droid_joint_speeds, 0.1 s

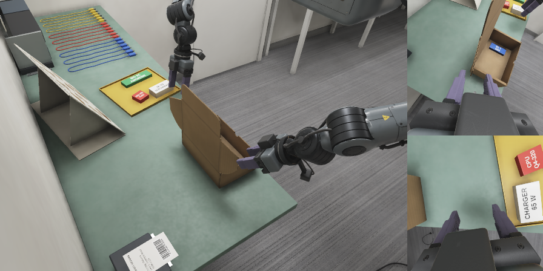R joints 47 65 -80 109 -46 -27 110, 422 -293 918, 27 15 -95, 16 -98 -11, 70. L joints 60 64 -84 101 -37 13 53, 490 215 1024, 22 -67 -71, -94 -34 3, 40. Torso joints 571. Base. Camera 891 580 1622, -41 -59 -70, -84 54 3

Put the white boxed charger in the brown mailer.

[0.10, 0.28, -0.23, -0.29, 0.27, 0.22, -0.52, 0.26, -0.01, -0.01, -0.01, -0.02, 0.01, 0.00, -0.01, 0.57, 0.008, 0.000, 0.000, 0.00]
